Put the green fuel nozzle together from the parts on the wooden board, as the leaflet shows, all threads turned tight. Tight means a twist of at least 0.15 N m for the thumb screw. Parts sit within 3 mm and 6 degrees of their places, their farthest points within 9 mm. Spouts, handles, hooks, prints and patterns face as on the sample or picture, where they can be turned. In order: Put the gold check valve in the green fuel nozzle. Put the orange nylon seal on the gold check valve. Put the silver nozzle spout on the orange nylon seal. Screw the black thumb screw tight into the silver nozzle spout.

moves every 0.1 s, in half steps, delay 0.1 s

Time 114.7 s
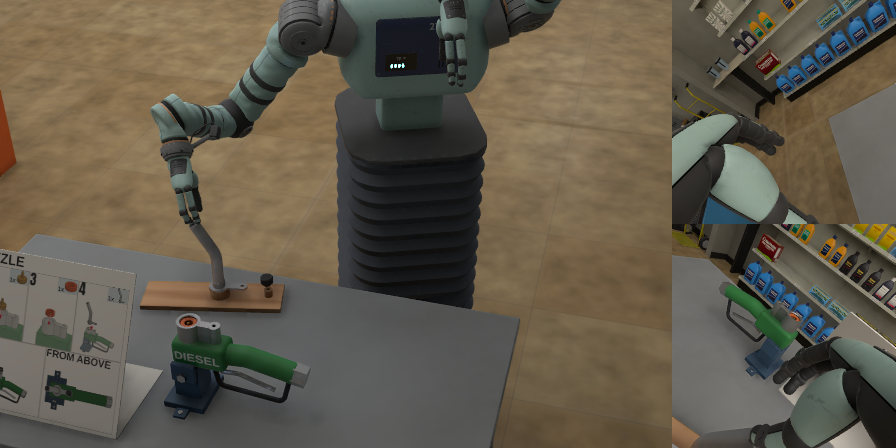C533 R428759662524597491494492401040t513513605i520566606m505566605e442749750 L549669634500600500488500599081t513510603i518411604m503410605e614626691

hold
R501500504
hold
hold
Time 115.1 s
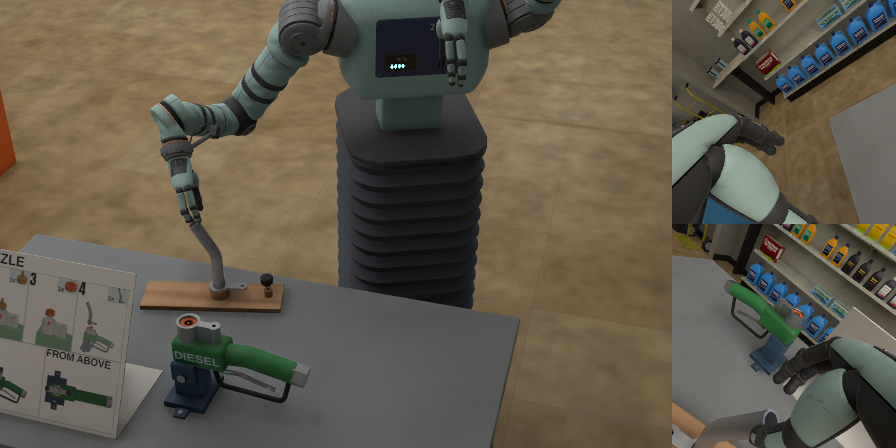C533 R428760663525596491495492400040t513513605i520566606m505566605e442749751 L549669634500600500488500599081t513510603i518411604m503410605e614626691

R507512502
R511530501
R514546501
R517556501e547526495
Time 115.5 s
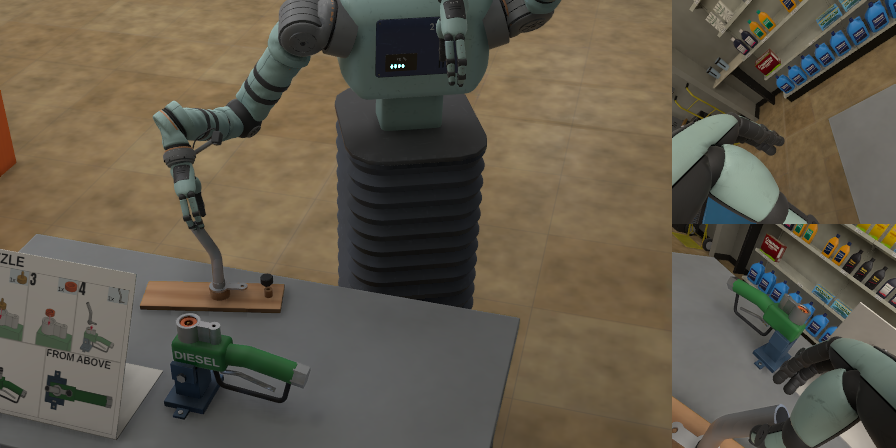C533 R430766663525596491495492400040t513513605i520566606m505566605e447752752 L549669634500600500488500599081t513510603i518411604m503410605e614626691

R518558500e548526494
R517552501e544520495
R513540502
R510526502
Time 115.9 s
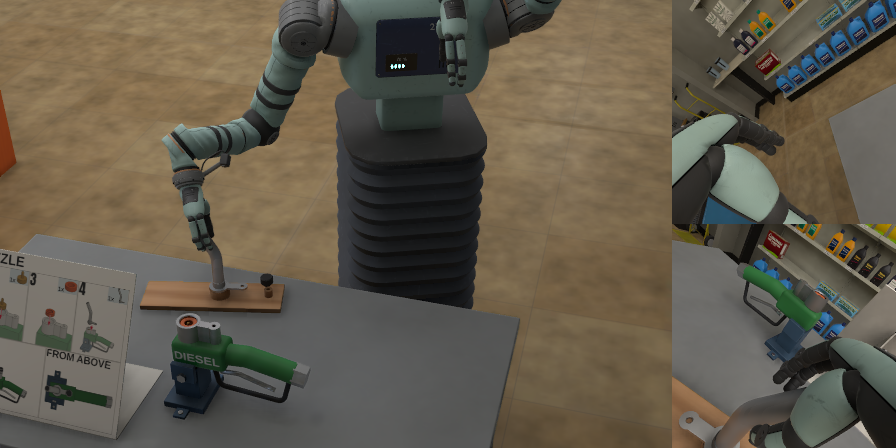C533 R433778663525596491495492400040t513513605i520566606m505566605e456757751 L549669634500600500488500599081t513510603i518411604m503410605e614626691

R507512502
hold
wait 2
Rt500504500i500494500m500496501
hold
